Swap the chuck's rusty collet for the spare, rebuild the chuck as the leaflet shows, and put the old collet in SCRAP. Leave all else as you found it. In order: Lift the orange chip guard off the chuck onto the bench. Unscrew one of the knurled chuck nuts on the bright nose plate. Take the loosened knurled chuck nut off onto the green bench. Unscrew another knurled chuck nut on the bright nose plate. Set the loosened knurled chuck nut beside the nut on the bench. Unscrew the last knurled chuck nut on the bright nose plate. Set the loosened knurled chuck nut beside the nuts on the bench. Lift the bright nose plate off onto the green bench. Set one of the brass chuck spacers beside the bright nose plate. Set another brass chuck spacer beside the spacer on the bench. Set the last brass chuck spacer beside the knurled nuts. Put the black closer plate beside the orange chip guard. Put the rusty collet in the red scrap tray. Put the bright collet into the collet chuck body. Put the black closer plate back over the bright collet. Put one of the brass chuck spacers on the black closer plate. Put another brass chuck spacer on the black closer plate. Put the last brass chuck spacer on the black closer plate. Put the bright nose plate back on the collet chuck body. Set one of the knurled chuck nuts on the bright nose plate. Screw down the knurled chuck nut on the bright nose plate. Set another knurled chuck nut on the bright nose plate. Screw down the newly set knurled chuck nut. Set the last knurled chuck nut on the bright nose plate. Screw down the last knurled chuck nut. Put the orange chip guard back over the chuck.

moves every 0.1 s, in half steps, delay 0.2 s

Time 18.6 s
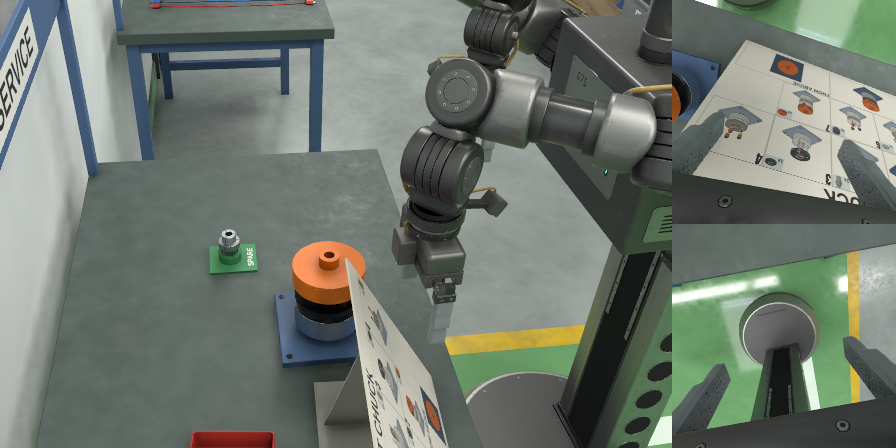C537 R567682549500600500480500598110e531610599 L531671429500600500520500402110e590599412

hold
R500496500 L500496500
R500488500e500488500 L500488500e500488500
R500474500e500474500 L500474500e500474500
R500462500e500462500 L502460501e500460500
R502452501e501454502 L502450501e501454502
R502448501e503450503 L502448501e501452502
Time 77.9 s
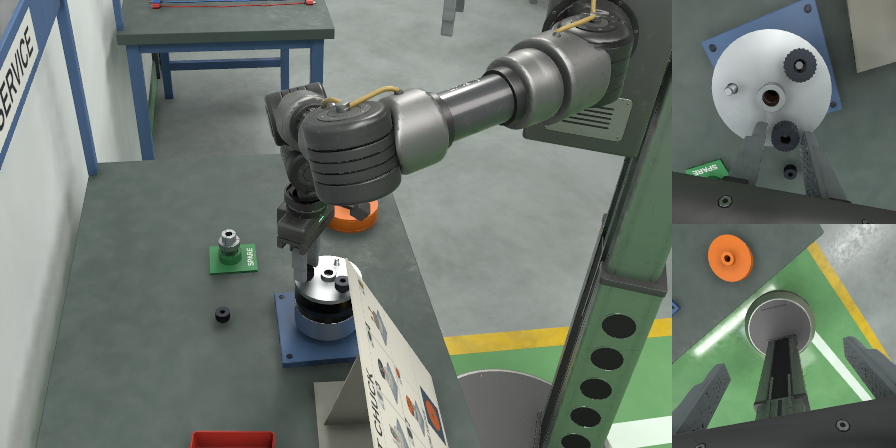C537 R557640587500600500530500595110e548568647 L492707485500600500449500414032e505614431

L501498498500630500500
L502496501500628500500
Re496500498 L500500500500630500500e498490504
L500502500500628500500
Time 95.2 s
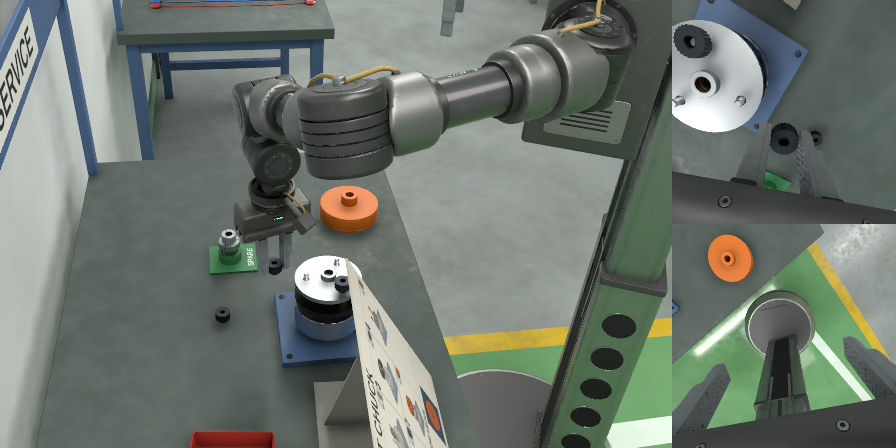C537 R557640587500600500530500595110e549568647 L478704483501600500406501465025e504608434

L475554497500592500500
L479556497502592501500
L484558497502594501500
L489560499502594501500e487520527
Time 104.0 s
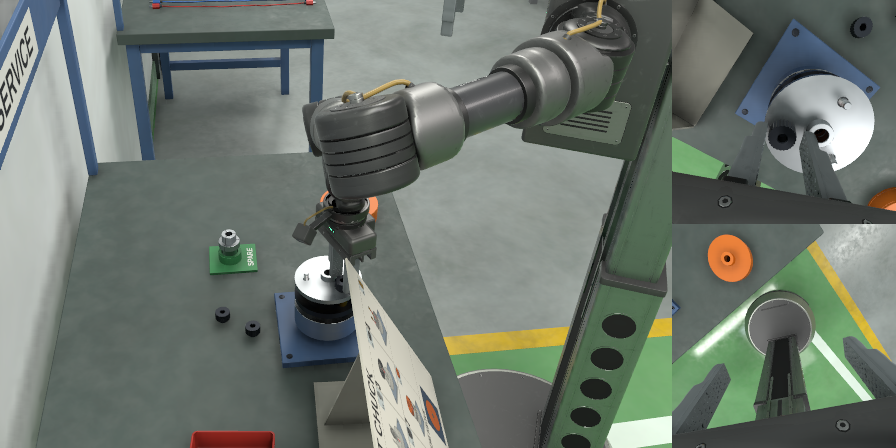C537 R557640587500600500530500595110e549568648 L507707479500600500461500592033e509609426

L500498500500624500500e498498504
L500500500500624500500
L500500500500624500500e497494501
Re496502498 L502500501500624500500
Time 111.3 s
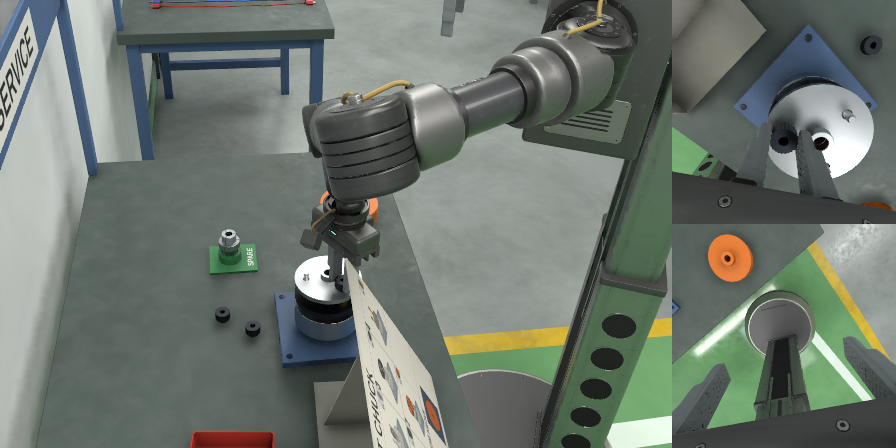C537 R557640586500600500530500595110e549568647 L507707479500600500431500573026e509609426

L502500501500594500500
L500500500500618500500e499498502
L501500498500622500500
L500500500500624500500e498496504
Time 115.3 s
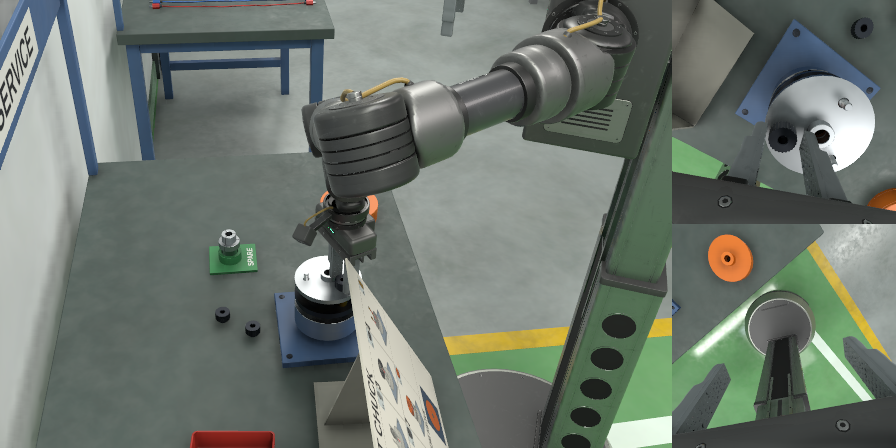C537 R557640587500600500530500595110e549567647 L507707479500600500460500592033e509608426

L500500500500624500500
L500498500500624500500e499498502
L500500500500624500500
L500500500500624500500e499498502
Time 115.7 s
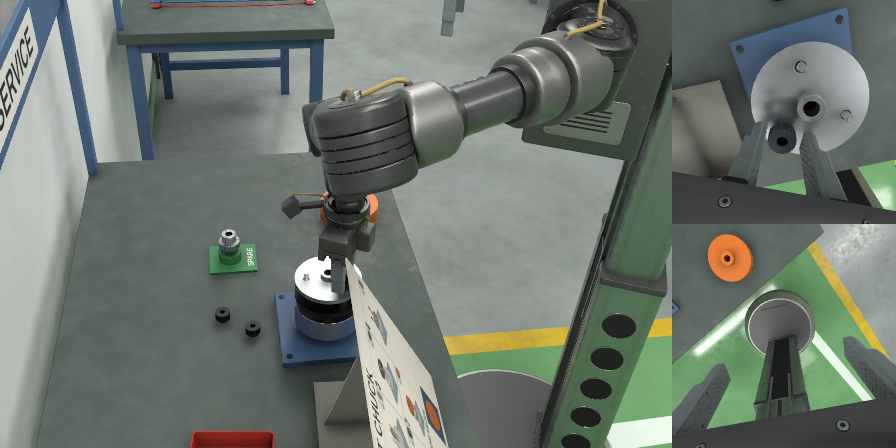C537 R557640587500600500530500595110e549568648 L507707479500600500544500590033e509608426

L502500501500624500500
L500500500502624501500e501494498
L500500500502624501500
L501500498500624500500
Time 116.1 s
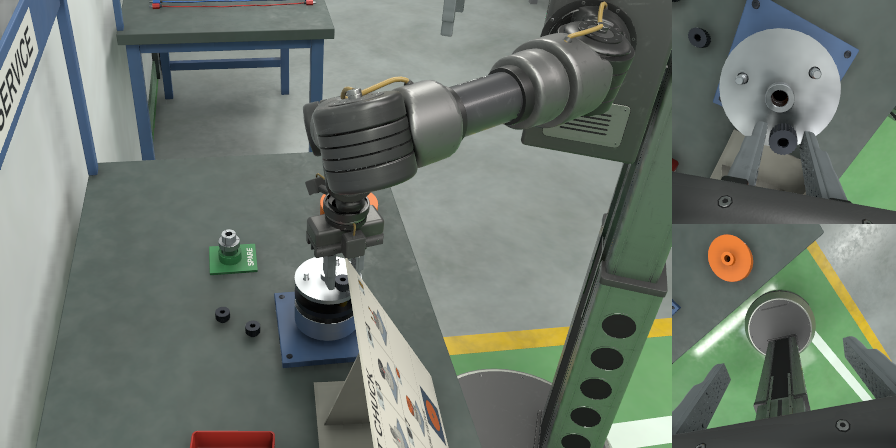C537 R557640587500600500530500595110e550568648 L507707479500600500597500525033e509608427

L502500501500624500500
L500500500500624500500e499498502
L500500500500616500500
L500500500500578500500
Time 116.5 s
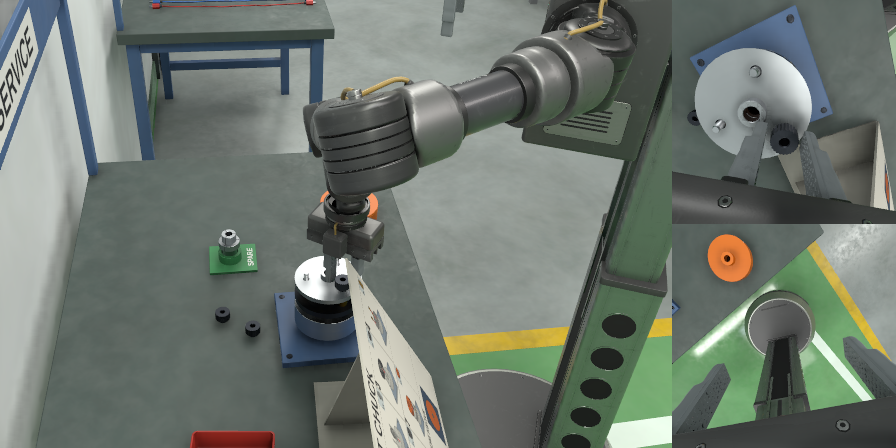C537 R557640587500600500530500595110e549568648 L507707479500600500582500443033e509608426

hold
hold
hold
L500500500500498500484
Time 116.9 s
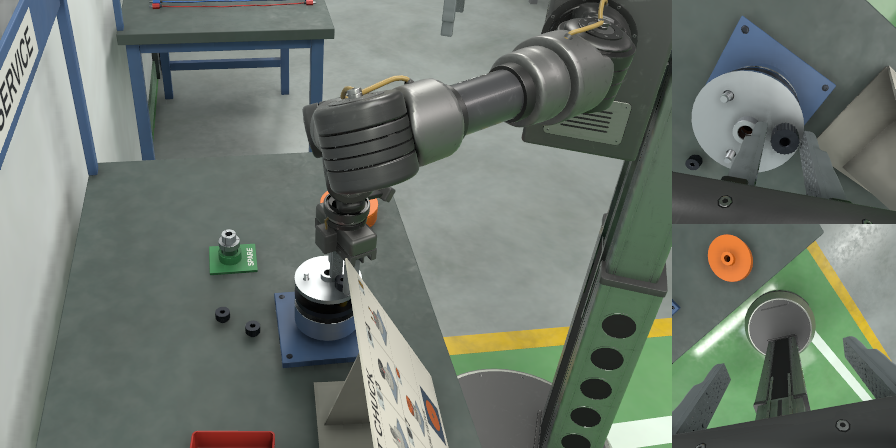C537 R557640587500600500530500595110e549568648 L507707479500600500549500413033e509608426

L500500500500488500500
L502498501500448500500
L501498503500406500500e499498502
L501498503500382500500
L501498503500376500500
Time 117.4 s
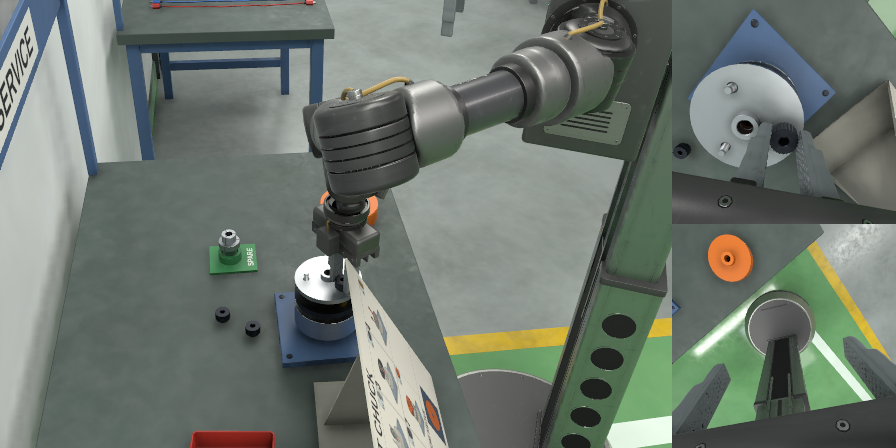C537 R557640586500600500530500595110e549568648 L507707479500600500568500426025e509608426

Re501500498 L501498503500376500500e500500500
L501498503500376500500
L501498503500376500500
L501498503500376500500e499500502
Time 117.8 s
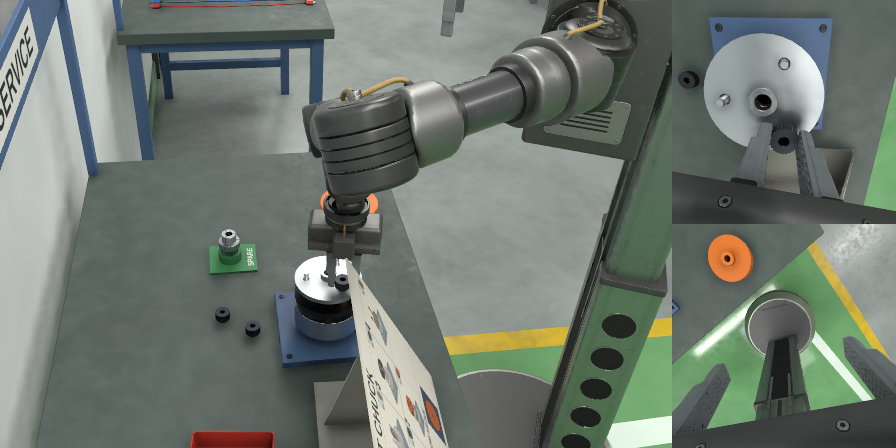C537 R557640586500600500530500595110e549568648 L507707479500600500600500502024e509608426

L501498503500376500500
L501498503500376500500
Re502500501 L501498503500376500500e500498500
L501498503500376500500
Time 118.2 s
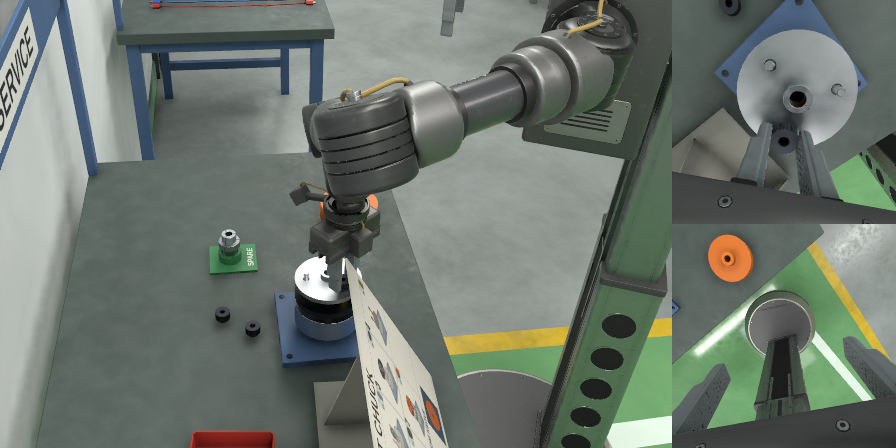C537 R557640586500600500530500595110e549568648 L507707479500600500564500577024e509608426

L501498503500374500500
L501498503500376500500e499500502
L501498503500376500500
L501498503500384500515
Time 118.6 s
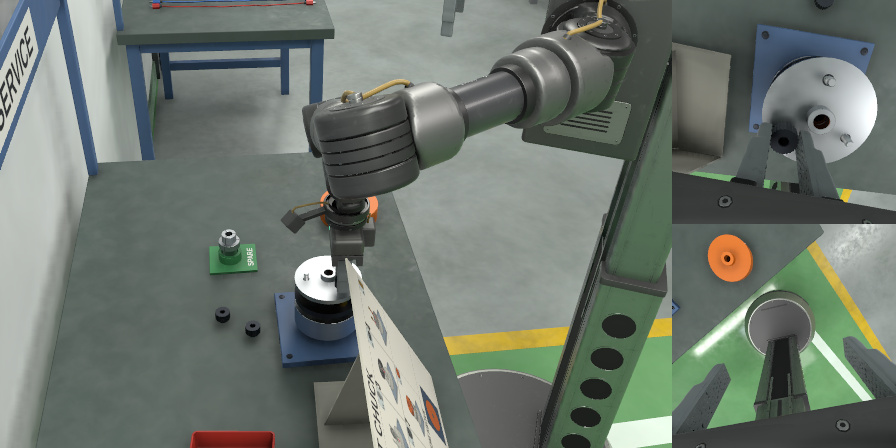C537 R557640587500600500530500595110e549568648 L507707479500600500483500599024e509609426

L501498503500426500508
L501498503500478500500
L499500502500544500500e498494504
Re500506500 L500500500500594500500
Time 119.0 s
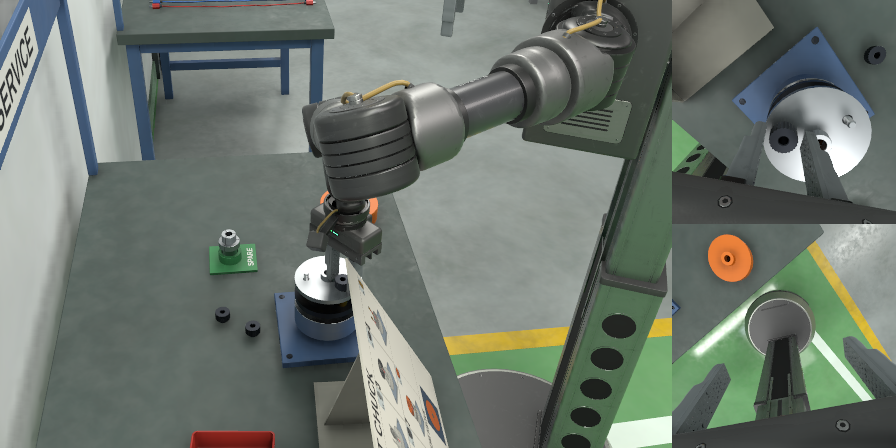C537 R557640587500600500530500595110e549567648 L507707479500600500428500570034e509609426

L501500498500620500500
L500498500500624500500
L501502498500624500500
L500500500500624500500
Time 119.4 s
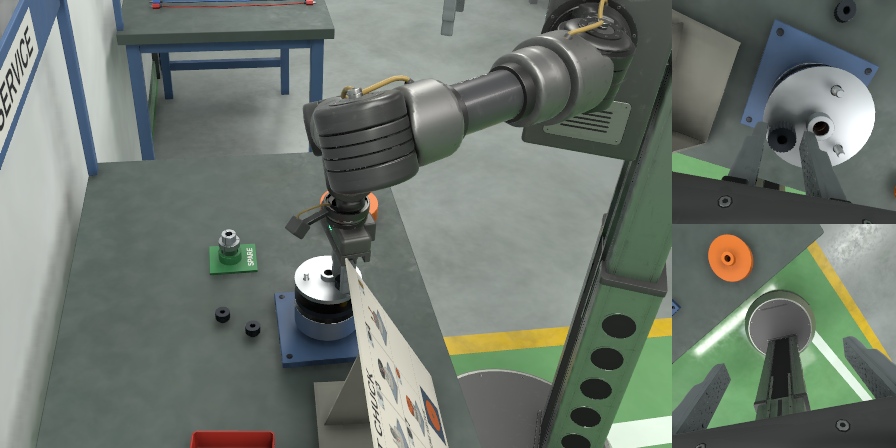C537 R557640587500600500530500595110e549568648 L507707479500600500482500598032e509608426

L500500500500624500500e498498504
L502500501500624500500
L502500501500626500500
L500500500500626500500e498498504
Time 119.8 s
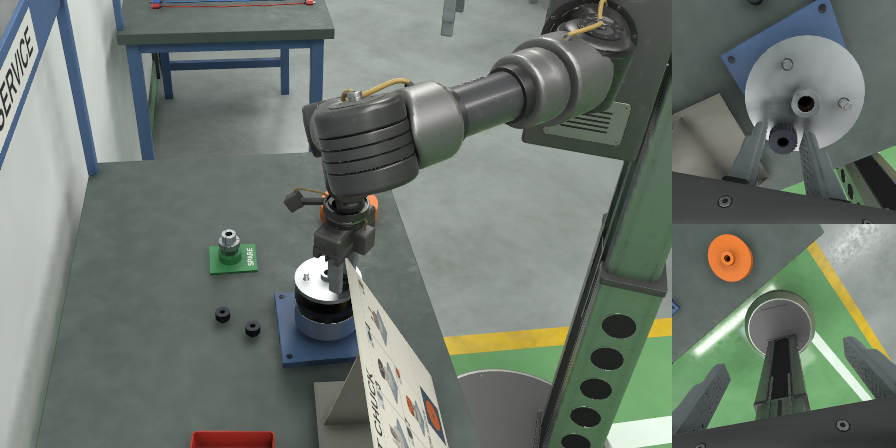C537 R557640587500600500530500595110e549568648 L507707479500600500562500578032e509608426

L500500500500624500500
L500500500500624500500
L500498500500624500500e499498502
L500500500500624500500
